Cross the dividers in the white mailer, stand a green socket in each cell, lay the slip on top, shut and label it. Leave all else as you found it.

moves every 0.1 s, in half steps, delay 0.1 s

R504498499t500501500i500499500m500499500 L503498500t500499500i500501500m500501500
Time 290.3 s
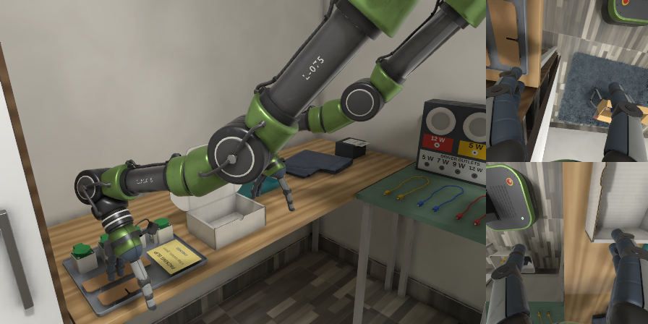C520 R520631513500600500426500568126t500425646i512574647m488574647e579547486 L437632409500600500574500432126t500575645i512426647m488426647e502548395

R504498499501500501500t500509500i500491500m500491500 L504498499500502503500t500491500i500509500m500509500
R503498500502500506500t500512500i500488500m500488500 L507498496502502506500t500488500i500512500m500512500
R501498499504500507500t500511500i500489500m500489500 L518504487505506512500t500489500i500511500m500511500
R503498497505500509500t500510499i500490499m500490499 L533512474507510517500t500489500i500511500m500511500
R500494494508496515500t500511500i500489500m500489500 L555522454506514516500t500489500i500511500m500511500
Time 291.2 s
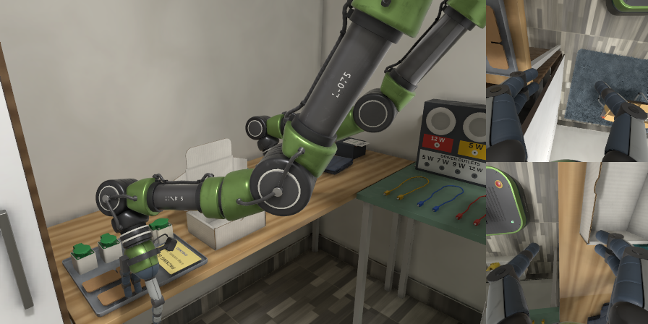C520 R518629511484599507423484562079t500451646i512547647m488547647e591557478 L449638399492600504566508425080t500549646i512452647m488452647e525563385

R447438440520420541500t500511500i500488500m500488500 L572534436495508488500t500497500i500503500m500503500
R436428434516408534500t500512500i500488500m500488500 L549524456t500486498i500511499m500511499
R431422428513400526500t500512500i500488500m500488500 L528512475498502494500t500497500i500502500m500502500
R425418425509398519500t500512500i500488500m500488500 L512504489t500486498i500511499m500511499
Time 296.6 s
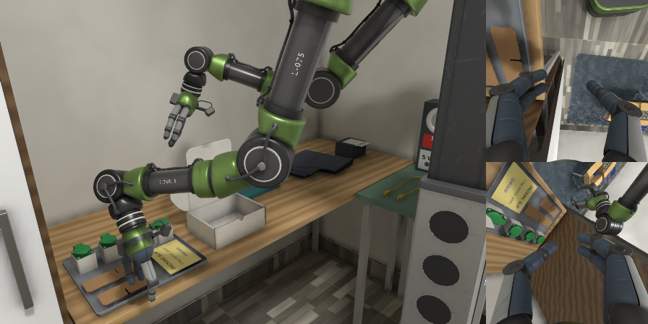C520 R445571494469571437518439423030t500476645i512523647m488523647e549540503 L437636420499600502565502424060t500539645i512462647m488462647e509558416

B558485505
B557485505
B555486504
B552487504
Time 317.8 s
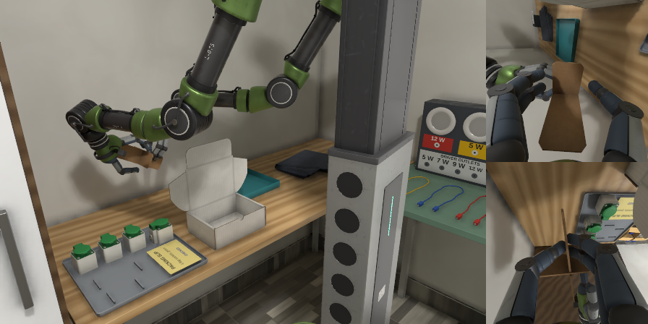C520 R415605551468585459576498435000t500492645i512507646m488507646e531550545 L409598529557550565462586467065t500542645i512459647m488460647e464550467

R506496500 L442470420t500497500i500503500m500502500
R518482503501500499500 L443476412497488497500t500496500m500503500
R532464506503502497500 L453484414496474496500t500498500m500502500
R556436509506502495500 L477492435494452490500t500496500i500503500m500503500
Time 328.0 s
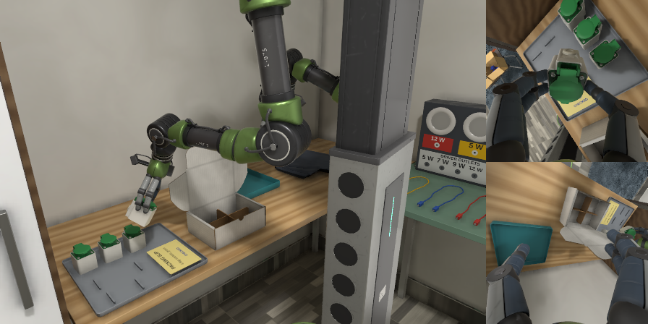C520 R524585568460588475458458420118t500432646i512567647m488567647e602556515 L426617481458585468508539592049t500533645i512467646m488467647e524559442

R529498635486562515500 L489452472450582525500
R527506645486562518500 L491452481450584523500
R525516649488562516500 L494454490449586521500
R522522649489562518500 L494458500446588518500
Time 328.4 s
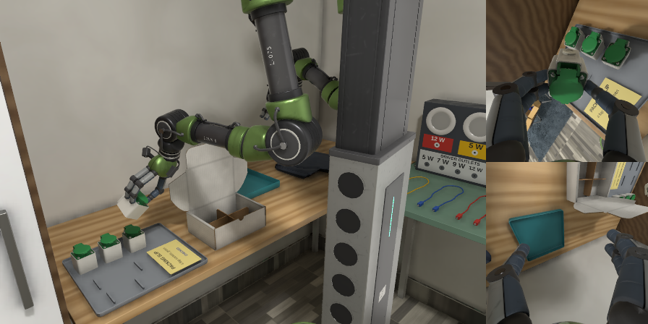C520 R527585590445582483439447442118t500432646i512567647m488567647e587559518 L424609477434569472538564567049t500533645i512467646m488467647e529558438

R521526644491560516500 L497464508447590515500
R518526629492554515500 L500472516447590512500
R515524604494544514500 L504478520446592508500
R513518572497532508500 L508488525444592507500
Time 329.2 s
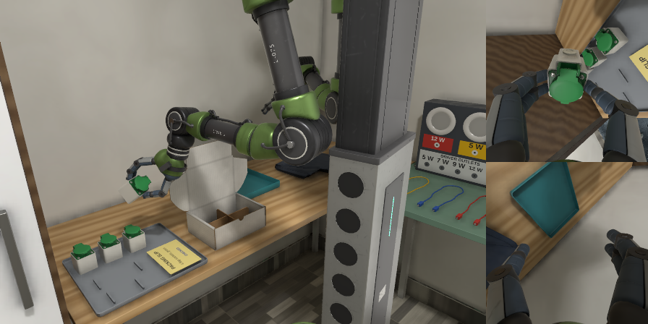C520 R531590617433575502428437471118t500432646i512567647m488567647e578561531 L425604485420558514552579468049t500533645i512467646m488467647e531557434

L524532527443590489500
L528538523441588485500
L530542519442586482500
L531546510442582479500
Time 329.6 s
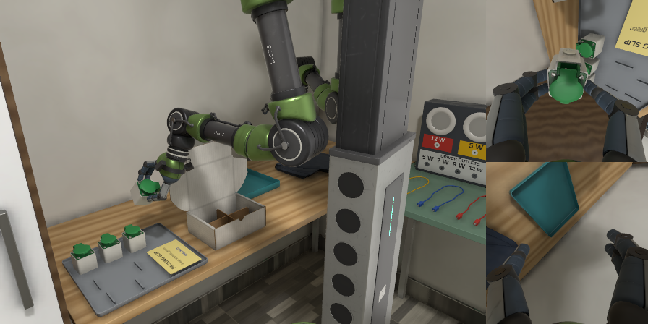C520 R531590617433574502428436472118t500432646i512567647m488567647e578561530 L429610489435570529530559425049t500533645i512467646m488467647e529557434

L531548502442580477500
L530548495443578475500
L530546489442574474500
L528544483442570471500
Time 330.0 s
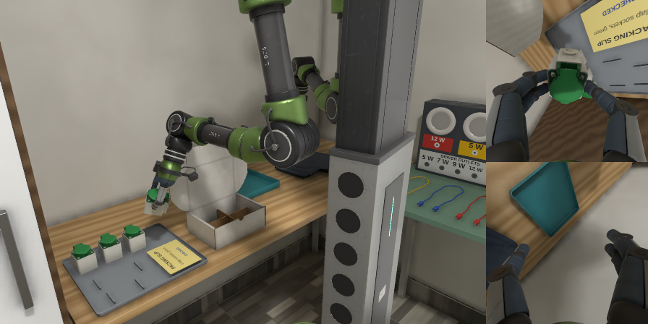C520 R531590617433574502428436472118t500432646i512567647m488567647e578561530 L434618489459587528498529404049t500533645i512467646m488467647e524559436

L525538477445566471500
L521530476454556472500
L517522477463542477500
L512514484474528483500
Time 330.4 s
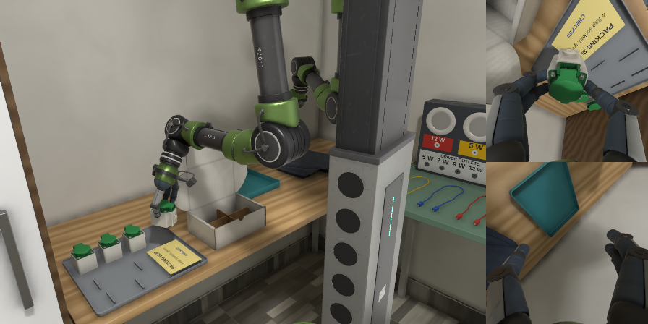C520 R530590617433574502428436472118t500432646i512567647m488567647e578561530 L438624486480597513469506405049t500533645i512467646m488467647e520560439

hold
hold
hold
hold
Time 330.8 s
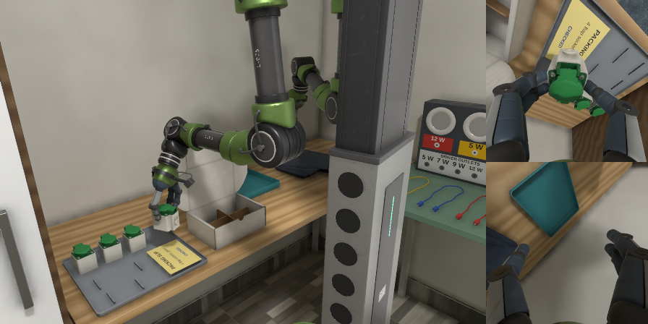C520 R531590617433574502428436472118t500432646i512567647m488567647e578561530 L439625485485599507463501407049t500533645i512467646m488467647e518560440

hold
B498500496
B491500485
L503498497 B482500469
B473499454
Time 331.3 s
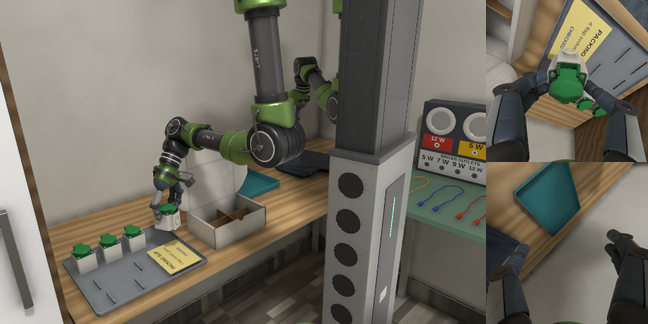C520 R538591616434575505427437475118t500432646i512567647m488567647e583561527 L441625488485599508460501409049t500533645i512467646m488467647e520560440

B466499441
B461500432
B458501426
L499500499500502500500 B458501425
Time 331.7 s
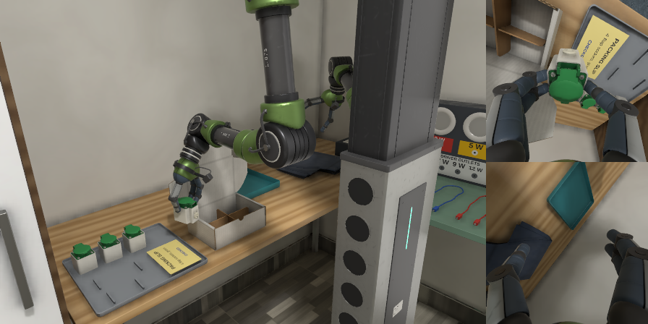C520 R576590606435574517424436489118t500432646i512567647m488567647e602561511 L457624498486598511443501418049t500533645i512467646m488467647e524560437

L494500500 B460501429
B464500437
B470500447
B478500461
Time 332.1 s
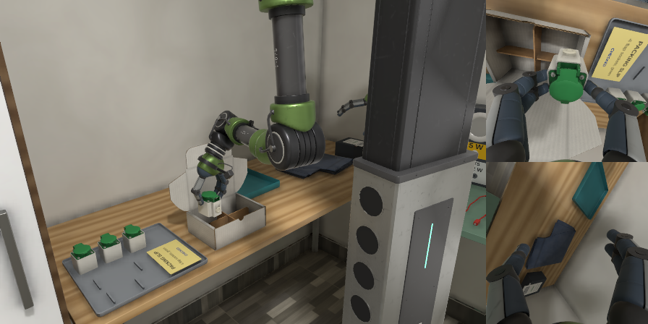C520 R610590590439574529423436503118t500432646i512567647m488567647e619561493 L473624506489598513429501430049t500533645i512467646m488467647e528560434

B488500477
hold
hold
hold
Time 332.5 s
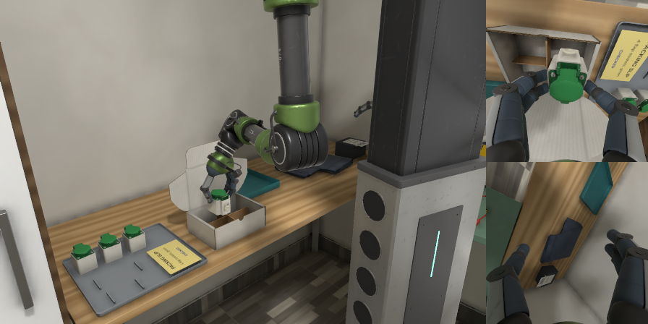C520 R617590586441574532423436506118t500432646i512567647m488567647e621561488 L476624508489598514426501433049t500533645i512467646m488467647e528560433

hold
hold
hold
L503498495
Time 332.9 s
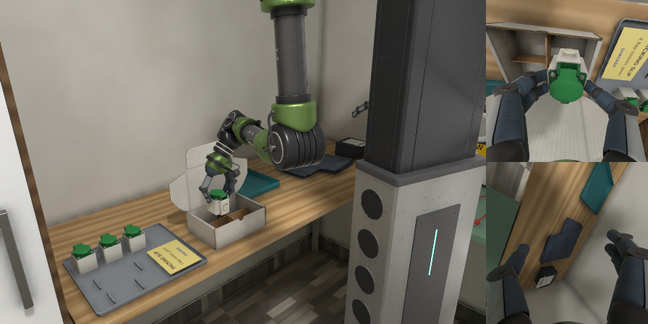C520 R616590587441574531423436506118t500432646i512567647m488567647e621561488 L476625508489599513426501433049t500533645i512467646m488467647e528560433

hold
hold
hold
hold
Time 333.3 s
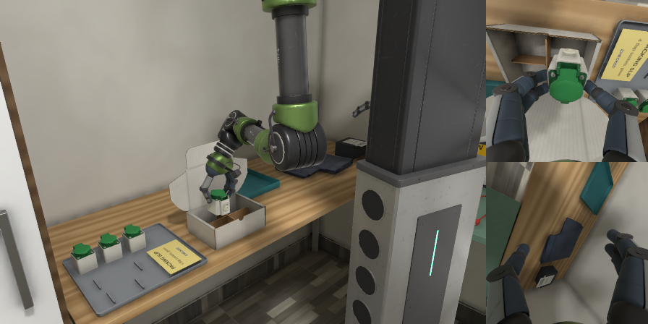C520 R616590587441574531423436506118t500432646i512567647m488567647e621561488 L476625508489599513426501433049t500533645i512467646m488467647e528560433

R500498497
hold
hold
hold
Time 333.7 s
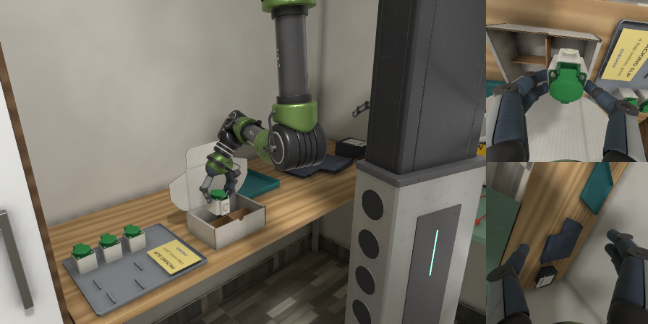C520 R616590587441574532423436506118t500432646i512567647m488567647e621561488 L476625508489599513426501433049t500533645i512467646m488467647e528560433

hold
hold
hold
L488502511t500476493m500522494
L474504525
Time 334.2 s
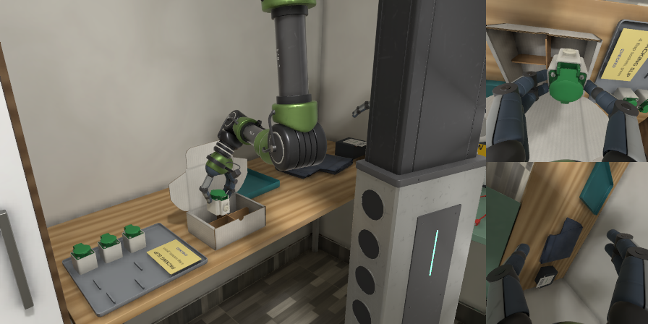C520 R616590587441574531423436506118t500432646i512567647m488567647e621561488 L476625508489599513426501433049t500533645i512467646m488467647e528560434

L459508541
L452508551499502499500
L450512552
L453514550
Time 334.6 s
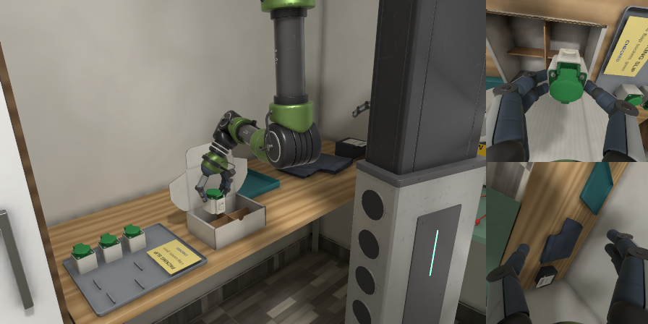C520 R616590587441574532423436506118t500432646i512567647m488567647e621561488 L470626515490599513426501433049t500533645i512467646m488467646e525561443

L465522536
L479528521
L491532508
L499530501
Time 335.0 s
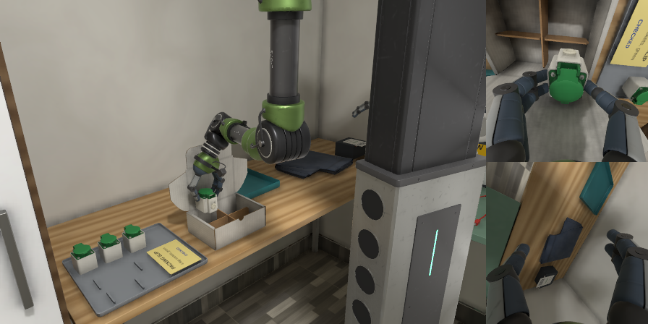C520 R616590587441574531423436506118t500432646i512567647m488567647e621561488 L465630521490599513425501434049t500533645i512467646m488467646e522562449

L501524499
L501516499
hold
hold
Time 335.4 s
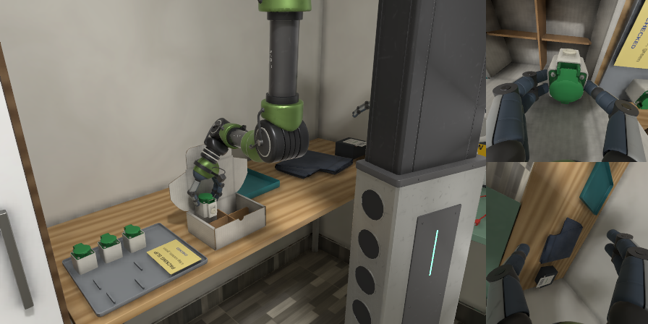C520 R616590587441574532423436506118t500432646i512567647m488567647e621561488 L465634521490599513425501434049t500533645i512467646m488467646e521562450

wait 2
L499500499
L500504500497502500500
L499510501
L499512501
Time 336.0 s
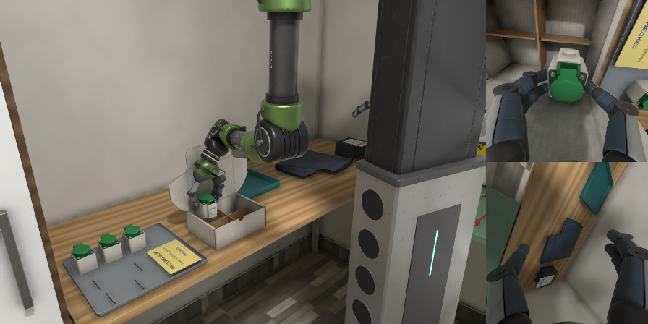C520 R616590587441574532423436506118t500432646i512567647m488567647e621561488 L464635521490599512425501434049t500533645i512467646m488467646e521562450

L499514501
L500514500
L501514499
L501514499497500503500
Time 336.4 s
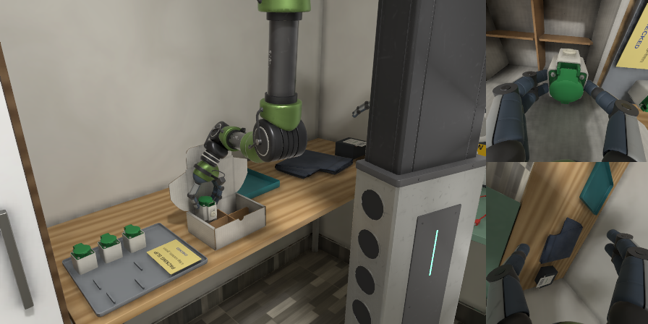C520 R616590587441574531423436506118t500432646i512567647m488567647e621561488 L464637521490599512425500434049t500533645i512467646m488467646e521562451

L501514499495500507500
L501514499492500509500
L503514500491500511500
L503514500489500512500
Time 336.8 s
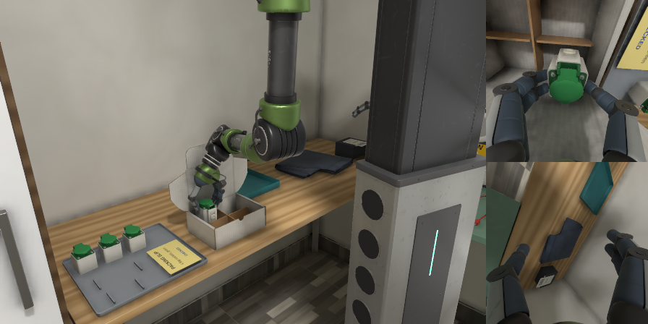C520 R616590587441574531423436506118t500432646i512567647m488567647e621561488 L464640521487599509425496434049t500533645i512467646m488467646e520562453

L503514500489500512500
L503514500489500512500
L501514499491500511500
L501514499492500509500
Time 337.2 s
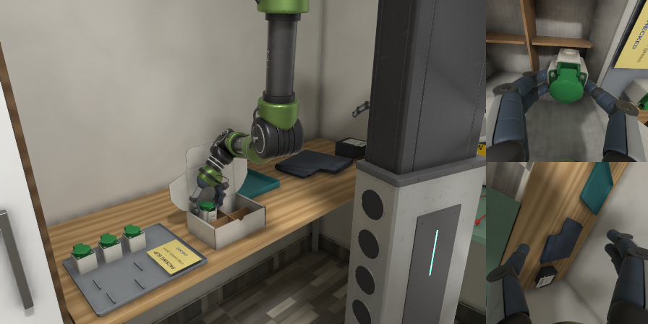C520 R616590587441574531423436506118t500432646i512567647m488567647e621561488 L464642521481598503425487435049t500533645i512467646m488467646e519561456

L501514499
L501514499
L501514499501500499500
L501514499504500496500
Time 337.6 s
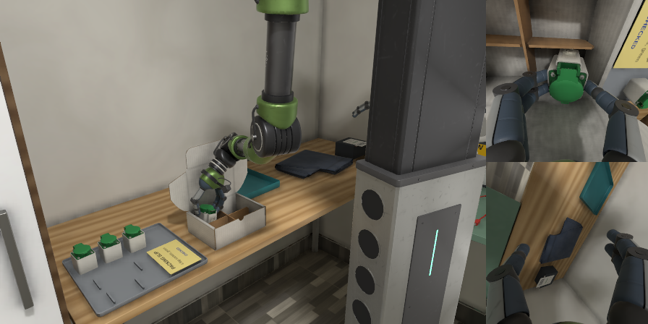C520 R616590587441574531423436506118t500432646i512567647m488567647e621561488 L464645521477597500426483435049t500533645i512467646m488467646e518561458

L501514499508500491500
L501514499512500487500
L501514499514500482500
L501514499517500483500
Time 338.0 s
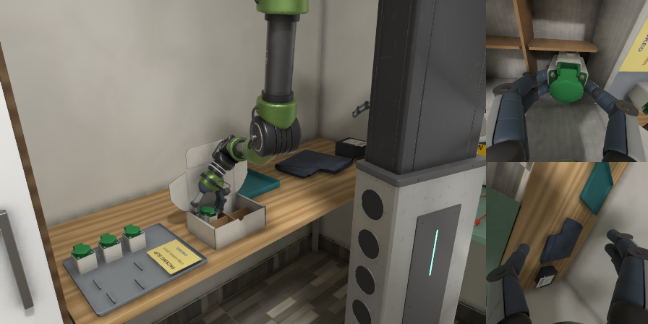C520 R616590587441574531423436506118t500432646i512567647m488567647e621561488 L465647522482598504425489435049t500533645i512467646m488467646e519561457

L500512500514500485500
L501514499509500489500
L501512499
hold
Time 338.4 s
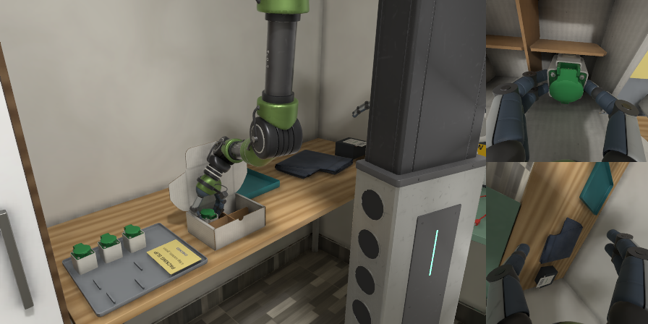C520 R616590587441574531423436506118t500432646i512567647m488567647e621561488 L465649522490599511425500434049t500533645i512467646m488467646e519561456

L500506497
hold
L499500499
L500498497
hold
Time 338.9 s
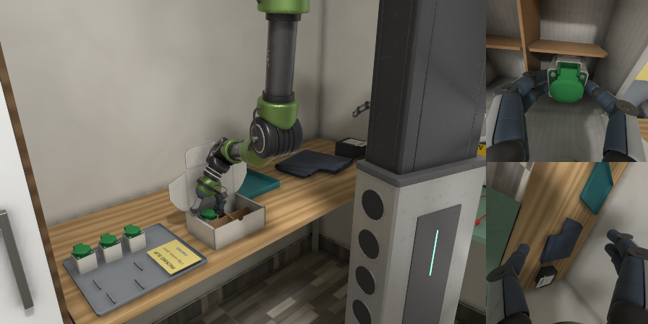C520 R616590587441574531423436506118t500432646i512567647m488567647e621561488 L465650522491599511425500434049t500533645i512467646m488467646e519561456

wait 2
L500500497
Lt500478494i500520495m500520495
Lt500490498i500509498m500509498
Lt500501500i500499500m500499500
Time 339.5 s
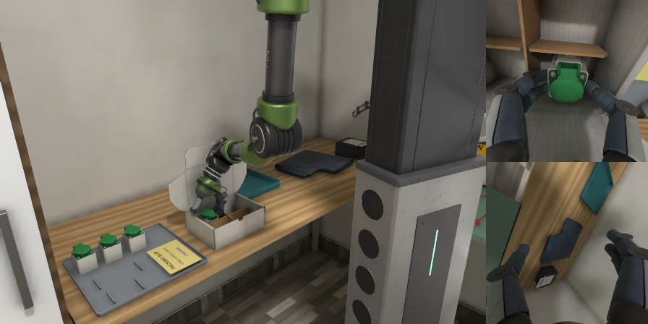C520 R616590587441574531423436506118t500432646i512567647m488567647e621561488 L465650522491599511425501434049t500533645i512467646m488467646e519561455

Lt500502500i500498500m500498500
hold
L500484497
L500464497
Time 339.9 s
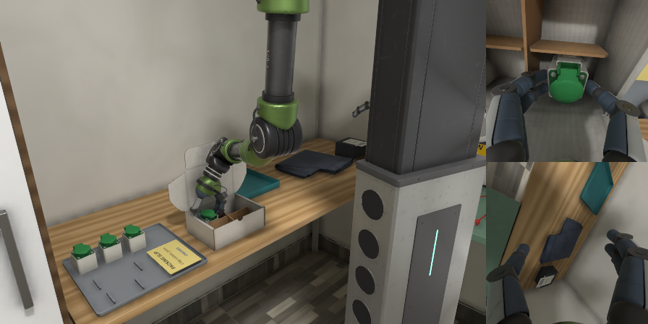C520 R616590587441574531423436506118t500432646i512567647m488567647e621561488 L465650522491599511425501434053t500535645i512465646m488465646e519561455

L500434497
L500410497t500501500i500499500m500499500
L495404486t500503500i500498500m500497500
L489414470
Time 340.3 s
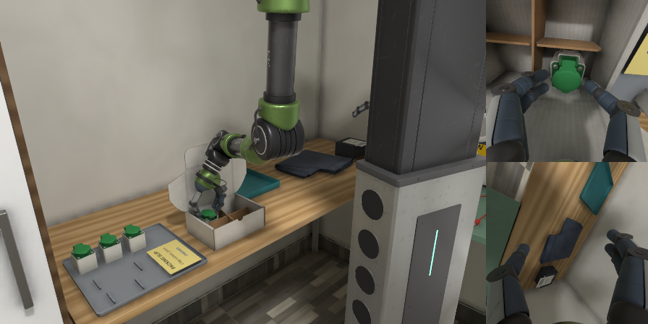C520 R616590587441574531423436506118t500432646i512567647m488567647e621561488 L465640522491599512425501434054t500536645i512464646m488464646e521562451

L477442438i500498500m500498500
L463468410501500501500t500502501
L450490386
L438500379
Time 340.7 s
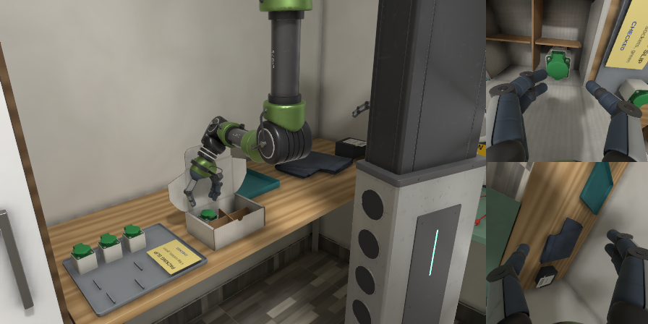C520 R616590587441574531423436506118t500432646i512567647m488567647e621561488 L461631512491599512425501434059t500539645i512463646m488462646e525561443

L423504383
L409506394500500503500
L392508417
L379508442500500503500
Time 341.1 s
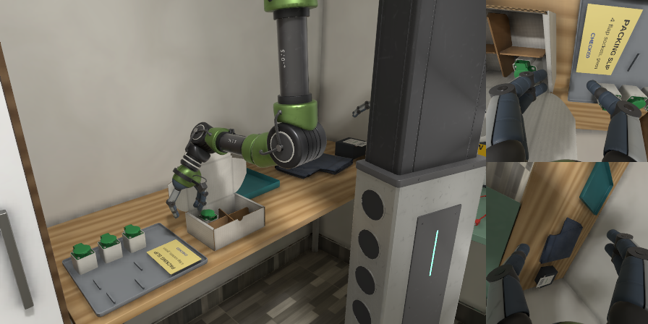C520 R616590586441574532423436506118t500432646i512567647m488567647e621561488 L449631495491599513425501434060t500539646i512462646m488462646e530561442

L367508474
L360508499500500503500
L361506519
L368506529500500503500
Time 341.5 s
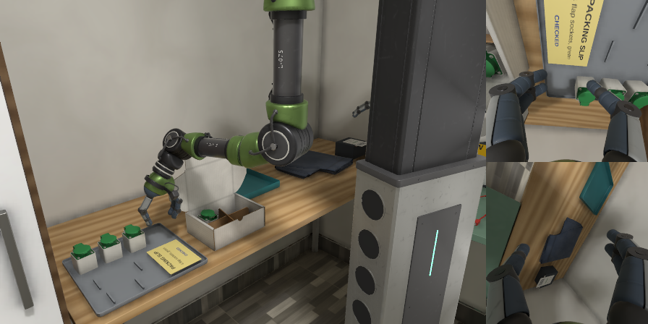C520 R616590587441574531423436506118t500432646i512567647m488567647e621561488 L429633490490599513424501435060t500539646i512462646m488462646e517562451

L389502532
L413500526
L446498518
L470498511501500501500
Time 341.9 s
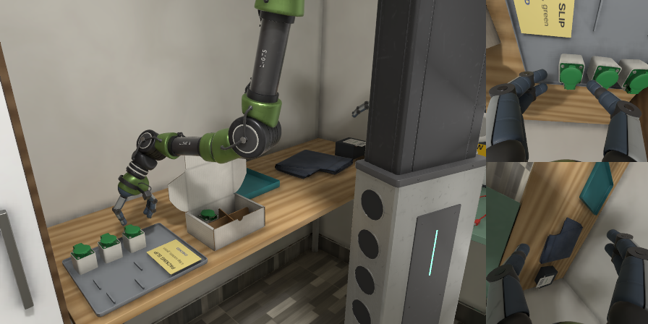C520 R616590587441574531423436506118t500432646i512567647m488567647e621561488 L411634495490599513424500435060t500539646i512462646m488462646e503559459

hold
hold
hold
hold
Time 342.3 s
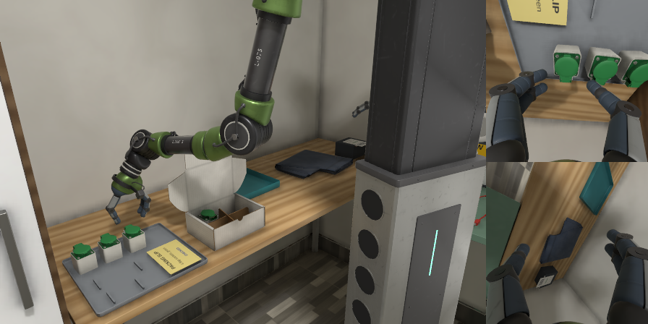C520 R616590587441574532423436506118t500432646i512567647m488567647e621561488 L408634496489599513424500435060t500539646i512462646m488462646e502559460

hold
L503518500500498500500
L503538500500496500500
L504554502499494501500
L503558500
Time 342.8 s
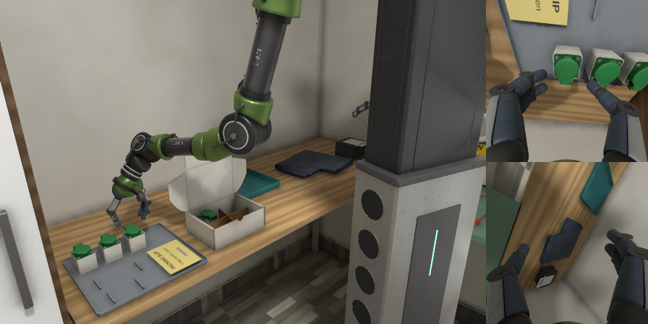C520 R616590587441574532423436506118t500432646i512567647m488567647e621561488 L408638496489599513425500433060t500539646i512462646m488462646e500558461

L503556500
L500552500
L501542499
L501532499t500496500i500504500m500504500
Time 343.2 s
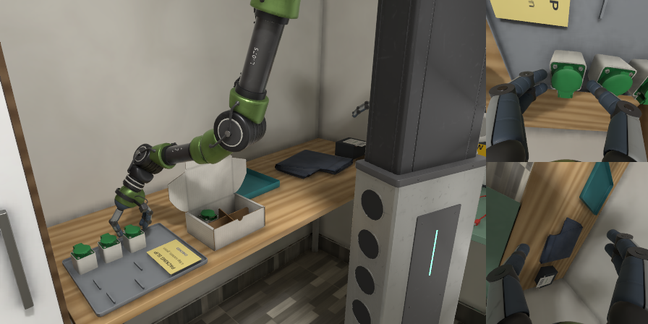C520 R616590587441574531423436506118t500432646i512567647m488567647e621561488 L408647496488599512426499432060t500539646i512462646m488462646e497557463

L501520499t500488500i500512500m500512500
Lt500498500i500501500m500501500
Lt500494498i500504499m500504499
L503504497t500484496i500511498m500511498
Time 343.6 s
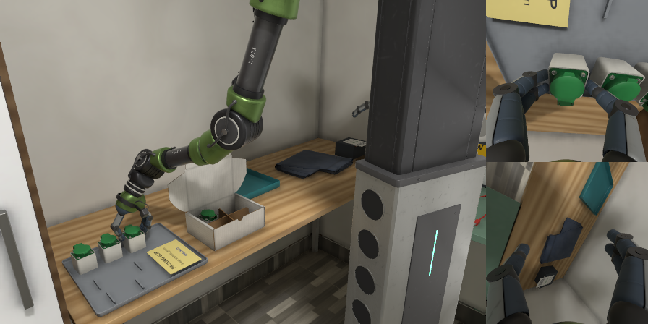C520 R616590587441574532423436506118t500432646i512567647m488567647e621561488 L408649496488599512426499432053t500535646i512466646m488466646e496557463

L501502499t500475492i500519496m500519496
Lt500476493i500520496m500519496
Lt500474492i500522495m500521495
Lt500475493
L501488499
L501468499
